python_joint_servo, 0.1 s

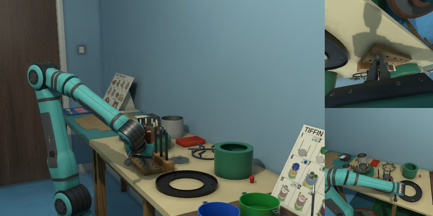R joints 80 -18 134 39 80 -119, 255 -305 52, 58 28 -77, -45 90 0, 7. Camera -799 -1504 614, 68 71 -20, 72 -70 -2
arm.servo_j([1.395, -0.315, 2.331, 0.676, 1.400, -2.072])
arm.gripper.move(0.007)

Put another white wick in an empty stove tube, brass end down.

arm.servo_j([1.396, -0.319, 2.326, 0.675, 1.407, -2.067])
arm.gripper.move(0.000)
